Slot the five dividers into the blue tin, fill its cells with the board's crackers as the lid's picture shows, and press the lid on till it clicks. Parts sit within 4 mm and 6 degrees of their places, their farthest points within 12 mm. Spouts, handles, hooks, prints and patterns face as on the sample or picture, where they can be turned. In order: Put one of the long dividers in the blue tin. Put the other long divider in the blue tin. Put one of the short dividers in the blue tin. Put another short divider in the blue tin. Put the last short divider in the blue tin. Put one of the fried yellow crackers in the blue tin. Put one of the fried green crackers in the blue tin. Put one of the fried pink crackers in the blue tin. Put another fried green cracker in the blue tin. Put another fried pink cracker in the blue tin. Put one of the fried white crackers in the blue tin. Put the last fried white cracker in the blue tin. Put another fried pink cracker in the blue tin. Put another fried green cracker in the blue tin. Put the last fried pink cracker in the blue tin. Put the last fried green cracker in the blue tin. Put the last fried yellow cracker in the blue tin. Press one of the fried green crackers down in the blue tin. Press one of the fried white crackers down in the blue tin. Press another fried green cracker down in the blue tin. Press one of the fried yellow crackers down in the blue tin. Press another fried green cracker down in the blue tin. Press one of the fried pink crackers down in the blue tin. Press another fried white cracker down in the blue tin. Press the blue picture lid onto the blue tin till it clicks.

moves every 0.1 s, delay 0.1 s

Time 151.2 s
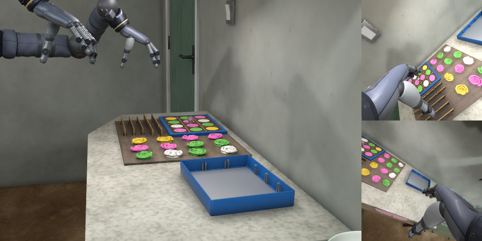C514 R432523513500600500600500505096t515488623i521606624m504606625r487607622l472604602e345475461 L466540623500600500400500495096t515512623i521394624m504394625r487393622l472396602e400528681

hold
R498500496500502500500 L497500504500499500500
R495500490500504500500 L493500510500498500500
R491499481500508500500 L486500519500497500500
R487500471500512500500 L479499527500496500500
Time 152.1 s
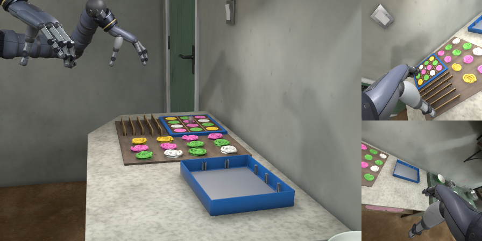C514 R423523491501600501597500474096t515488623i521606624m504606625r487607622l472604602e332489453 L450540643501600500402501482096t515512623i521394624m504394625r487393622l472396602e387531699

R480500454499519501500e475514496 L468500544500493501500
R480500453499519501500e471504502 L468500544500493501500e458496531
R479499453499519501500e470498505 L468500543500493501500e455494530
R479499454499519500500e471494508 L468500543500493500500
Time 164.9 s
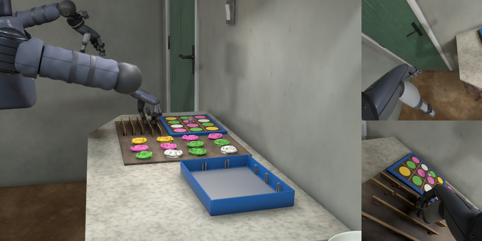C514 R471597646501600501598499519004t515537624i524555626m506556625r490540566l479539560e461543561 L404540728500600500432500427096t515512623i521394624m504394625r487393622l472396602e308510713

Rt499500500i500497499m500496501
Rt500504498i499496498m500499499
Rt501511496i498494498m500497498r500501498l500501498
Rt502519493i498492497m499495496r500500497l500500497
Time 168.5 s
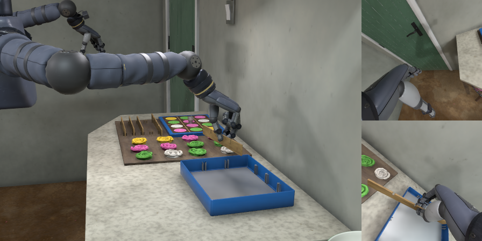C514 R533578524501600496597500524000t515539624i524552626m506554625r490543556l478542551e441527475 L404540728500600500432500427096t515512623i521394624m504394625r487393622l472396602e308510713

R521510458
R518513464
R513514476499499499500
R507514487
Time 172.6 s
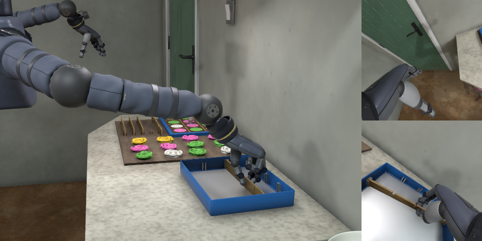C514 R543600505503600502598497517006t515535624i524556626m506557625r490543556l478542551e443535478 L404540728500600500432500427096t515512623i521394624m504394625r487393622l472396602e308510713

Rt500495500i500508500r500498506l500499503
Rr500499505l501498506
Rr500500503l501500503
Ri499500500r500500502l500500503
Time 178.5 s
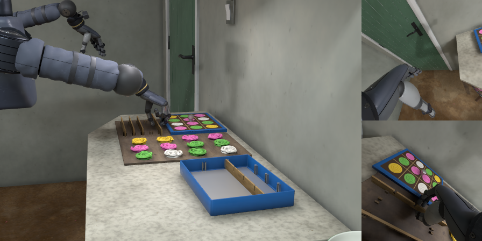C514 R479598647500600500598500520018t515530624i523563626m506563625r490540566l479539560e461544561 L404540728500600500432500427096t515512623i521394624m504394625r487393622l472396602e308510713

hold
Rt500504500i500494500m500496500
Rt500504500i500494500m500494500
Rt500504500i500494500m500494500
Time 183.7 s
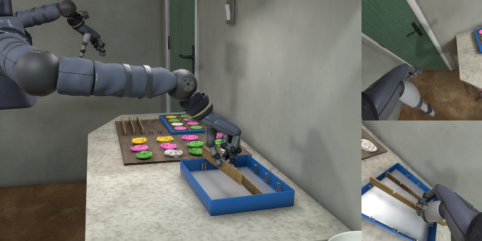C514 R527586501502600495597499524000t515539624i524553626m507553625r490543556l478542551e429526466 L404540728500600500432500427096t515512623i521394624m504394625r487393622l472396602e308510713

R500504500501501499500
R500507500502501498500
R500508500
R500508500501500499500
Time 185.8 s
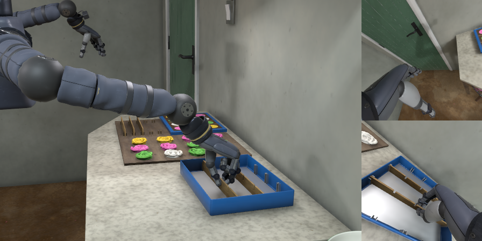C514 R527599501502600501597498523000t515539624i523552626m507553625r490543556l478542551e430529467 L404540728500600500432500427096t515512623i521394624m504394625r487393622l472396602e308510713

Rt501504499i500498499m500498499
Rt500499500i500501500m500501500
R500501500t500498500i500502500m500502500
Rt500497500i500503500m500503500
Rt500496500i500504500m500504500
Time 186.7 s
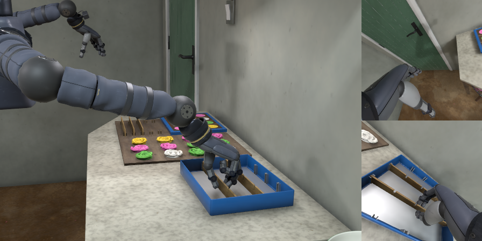C514 R527600501502600501597498523017t515531624i524563626m507563625r490542559l478541554e430529467 L404540728500600500432500427096t515512623i521394624m504394625r487393622l472396602e308510713

Rm499500500r500500504l500500503
Rr500500502l500500502
Rr500500502
hold
Rr500500502l501500501
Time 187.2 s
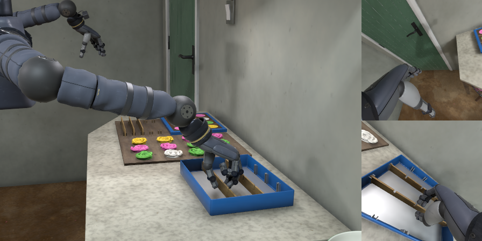C514 R527600501502600501597498523018t515530624i524563626m506563625r490541566l479540559e430529467 L404540728500600500432500427096t515512623i521394624m504394625r487393622l472396602e308510713

R500499500
R500492500
R499483501l500499501
R497472505
R493465512
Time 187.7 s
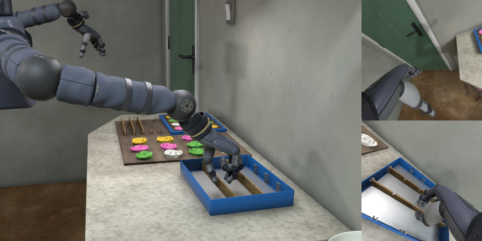C514 R526593502502600501597498523018t515530624i524563626m506563625r490541566l479539560e429528466 L404540728500600500432500427096t515512623i521394624m504394625r487393622l472396602e308510713

R487466524
R480472536
R476482544500501500500
R474489547
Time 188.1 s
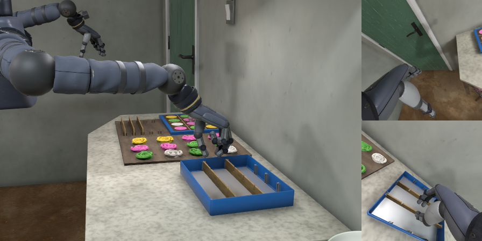C514 R517580519503600500598497522018t515530624i524563626m506563625r490541566l478539560e427525465 L404540728500600500432500427096t515512623i521394624m504394625r487393622l472396602e308510713

R474496548
R474500548500500501500e513501508
R473501549e516502511
R473500549e519504514
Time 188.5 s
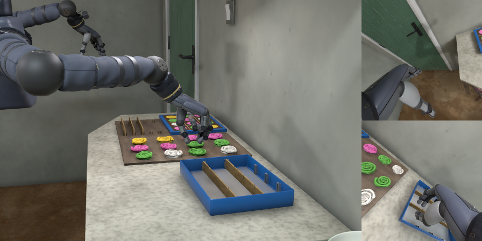C514 R507580537503600500598497522018t515530624i524563626m506563625r490541566l478539560e432526468 L404540728500600500432500427096t515512623i521394624m504394625r487393622l472396602e308510713

R473501548e521506516
R474500548500501501500e525505520
R474500548
R473500549
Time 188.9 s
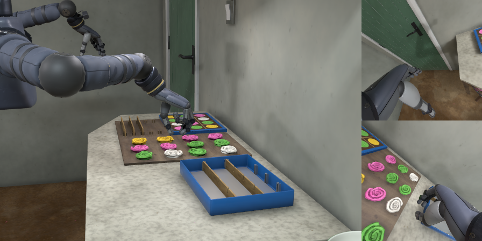C514 R495580558502600500598498520018t515530624i524563626m506563625r490541566l478539560e442529476 L404540728500600500432500427096t515512623i521394624m504394625r487393622l472396602e308510713

R473501548
R473500548
R474500548e529507542
R473501549e528506548
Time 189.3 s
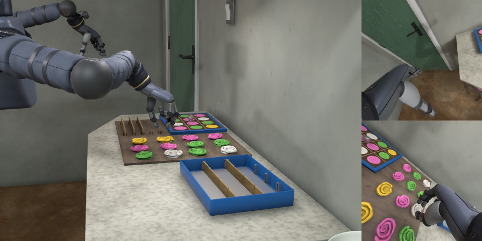C514 R483580579502600500598498521018t515530624i524563626m506563625r490541566l478539560e455533492 L404540728500600500432500427096t515512623i521394624m504394625r487393622l472396602e308510713

R474500548e525507552
R473500548500501501500e522507554
R473501548
R473501548
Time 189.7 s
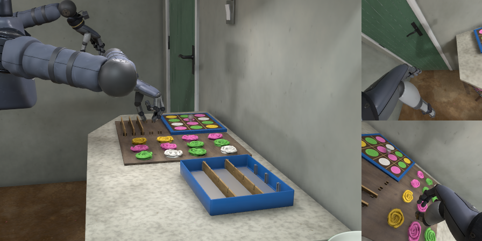C514 R472580600501600500598499520018t515530624i524563626m506563625r490541566l478539560e464536516 L404540728500600500432500427096t515512623i521394624m504394625r487393622l472396602e308510713

R474500548
R473500548e504504559
R473501548500500500500e500500559
R473502548e497491558
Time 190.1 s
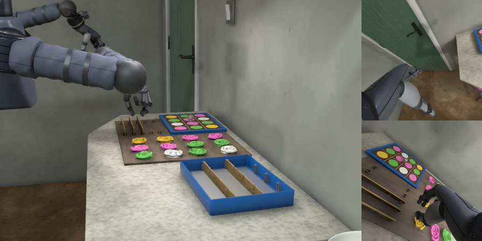C514 R460581621501600500598499519018t515530624i524563626m506563625r490541566l478539560e466538542 L404540728500600500432500427096t515512623i521394624m504394625r487393622l472396602e308510713

R474504548e493488557
R474506547e490487553
R477511541500501500500e487494546
R482514532e485508536
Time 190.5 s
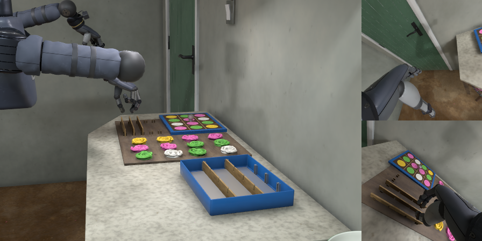C514 R449584641501600499598499519018t515530624i524563626m506563625r490541566l479539560e462533565 L404540728500600500432500427096t515512623i521394624m504394625r487393622l472396602e308510713

R489515520e489515520
R495514510e494512508
R499508503e498505502
R499503500
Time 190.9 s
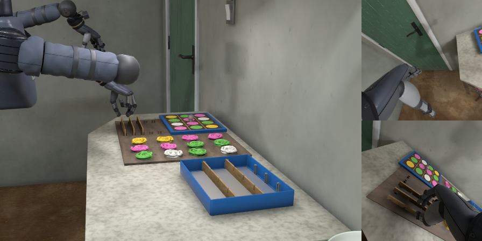C514 R446589647501600499598499518018t515530624i524563626m506563625r490541566l479539560e459538571 L404540728500600500432500427096t515512623i521394624m504394625r487393622l472396602e308510713

hold
hold
R500494500
R500488498
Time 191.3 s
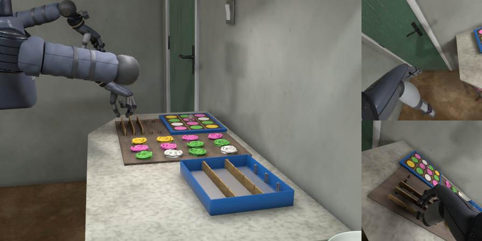C514 R446588647501600499598499518018t515530624i524563626m506563625r490541566l479539560e459538571 L404540728500600500432500427096t515512623i521394624m504394625r487393622l472396602e308510713

R502486489
R504488478500500501500e511486481
R506493468e514480473
R507498462501501501500e514488465
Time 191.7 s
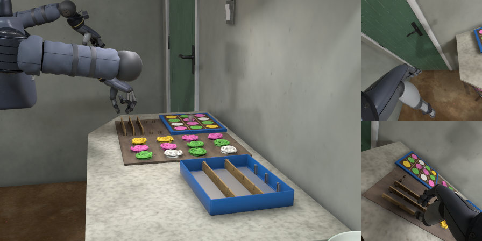C514 R448584639500600500598500519018t515530624i524563626m506563625r490541566l479539560e463532564 L404540728500600500432500427096t515512623i521394624m504394625r487393622l472396602e308510713

R506505464
R504510472
R502511483
R501511493
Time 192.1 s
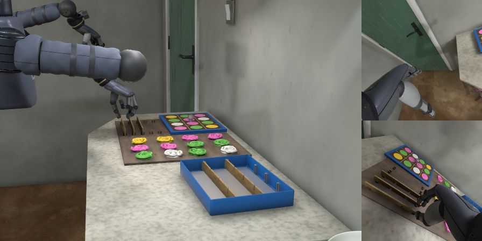C514 R449587626500600501598500518018t515530624i524563626m506563625r490541566l479539560e466533552 L404540728500600500432500427096t515512623i521394624m504394625r487393622l472396602e308510713

R501507498
hold
hold
hold
R499501506
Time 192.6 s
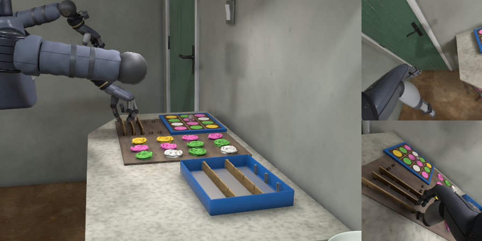C514 R450589626500600500598500518018t515530624i524563626m506563625r490541566l479539560e466534551 L404540728500600500432500427096t515512623i521394624m504394625r487393622l472396602e308510713

R497503513
R496504519
R496504522e494500522
R497504524500499500500
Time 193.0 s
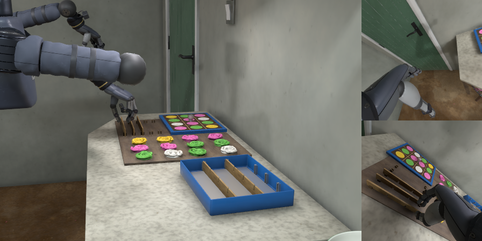C514 R448590632499600500598500518018t515530624i524563626m506563625r490541566l479539560e464535559 L404540728500600500432500427096t515512623i521394624m504394625r487393622l472396602e308510713

R496504524
R496505523
R496505522
R497508519e491510516
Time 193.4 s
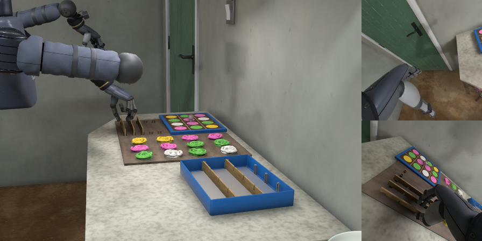C514 R447592642499600500598501519018t515530624i524563626m506563625r490541566l479539560e460537568 L404540728500600500432500427096t515512623i521394624m504394625r487393622l472396602e308510713

R497511515500499500500e491517511
R498513508e493520504
R500512502e495517500
R500507499e498509498
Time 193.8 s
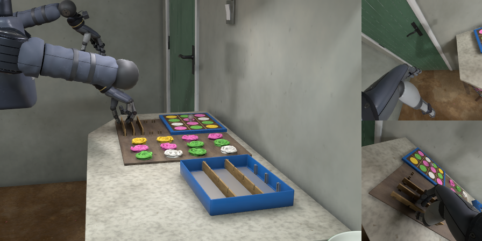C514 R446596648500600500598501519017t515530624i524563626m506562624r490541566l479539560e457544570 L404540728500600500432500427096t515512623i521394624m504394625r487393622l472396602e308510713

R500506499500500500500t500503500i500495499m501498501e499505499
Ri500494500
R500506499t500503500m500498501
Rt500503500i500496500m500498501
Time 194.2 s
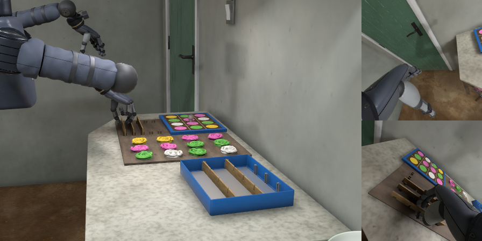C514 R446597648501600500598499519011t515533624i524559625m506558624r490541566l479539560e457544570 L404540728500600500432500427096t515512623i521394624m504394625r487393622l472396602e308510713

Rt500503501i500494500
Rt500503501m500497501
Rt500504500i500495500m500497501
Rt500506500m500496501
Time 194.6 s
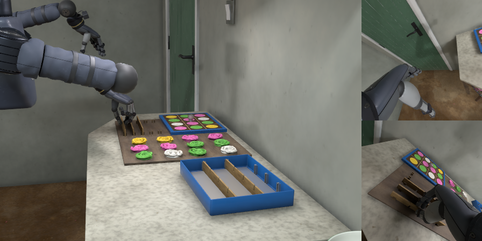C514 R446597648502600500598498519004t515536625i524553626m506556625r490541566l479539560e457544570 L404540728500600500432500427096t515512623i521394624m504394625r487393622l472396602e308510713

Rt500501499i500498499m500495500
Rt500502499i499497499m500500499
Rt500509497i498494498m500499498r500500499l500500499
Rt501516495i498491497m500497497r500500497l501500497
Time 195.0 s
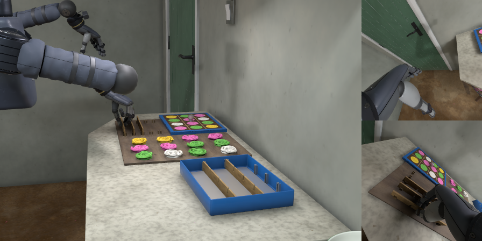C514 R446598648500600500598500519002t515536625i524553626m506554625r490541566l478539560e457545570 L404540728500600500432500427096t515512623i521394624m504394625r487393622l472396602e308510713

Rt502519493i497489496m499493497
Rt502517494r500500497l501501497
Rr500500497l501501497
Rm500494497r500500497
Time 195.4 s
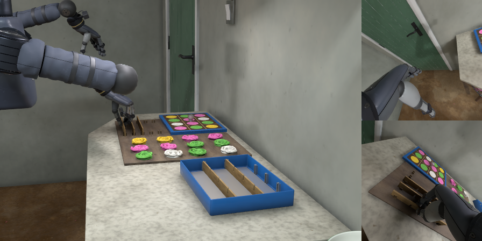C514 R446598648500600500598500519000t515539624i524552626m505553624r490541563l479540556e457545570 L404540728500600500432500427096t515512623i521394624m504394625r487393622l472396602e308510713

Rr500500497l500500498
R500499500r500500497l500500498
R500493500
R500484499r500501497l500501498
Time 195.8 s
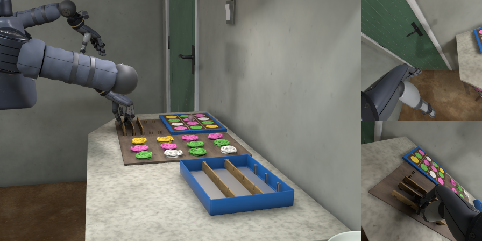C514 R446598648500600500598500519000t515539624i524552626m506553624r490540559l479540554e457544570 L404540728500600500432500427096t515512623i521394624m504394625r487393622l472396602e308510713

R501472498500501500500
R503464494500502500500e507479497
R511465481500505500500r499501499l500501499e513465488
R520470468499508500500e517457476
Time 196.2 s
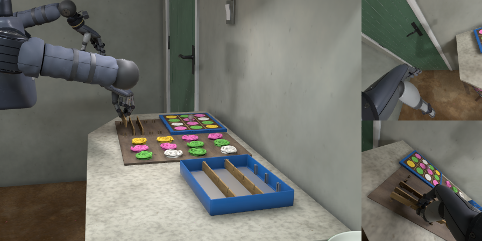C514 R447585645500600500599500517000t515538624i524552626m506553624r490541557l479541552e461535568 L404540728500600500432500427096t515512623i521394624m504394625r487393622l472396602e308510713

R525479459499511500500e516457469
R527488455499513500500r500501499e514463465
R527495454499513500500e510474462
R528498455500513500500e508477459
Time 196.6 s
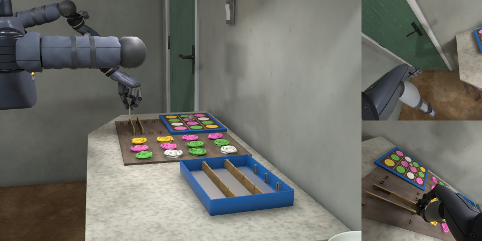C514 R458577628500600499600500500000t515538624i524552626m506553624r490542556l478542551e467520553 L404540728500600500432500427096t515512623i521394624m504394625r487393622l472396602e308510713

R528500454499513501500e505479459
R528499454499513500500e503487459
R527499454499513500500e501496459
R528500454499513500500e499499459
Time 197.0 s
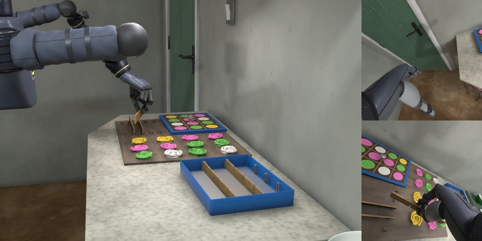C514 R470577608500600499598500481000t515538624i524552626m506553624r490543556l478542551e468514535 L404540728500600500432500427096t515512623i521394624m504394625r487393622l472396602e308510713

R528500454499513500500e497500459
R528500454499513500500e495500459
R528500454499513500500e493501461
R528500454499513500500e491499462
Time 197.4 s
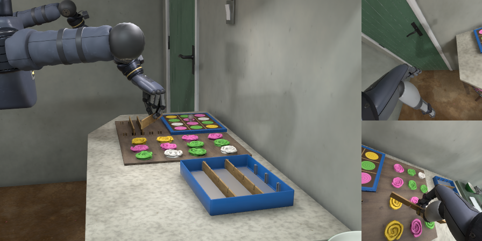C514 R482577588499600498592500462000t515538624i524552626m506553624r490543556l478542551e466514517 L404540728500600500432500427096t515512623i521394624m504394625r487393622l472396602e308510713

R528500454499512500500
R528499454499513500500
R527499454499513500500
R528500454500513500500e488499474
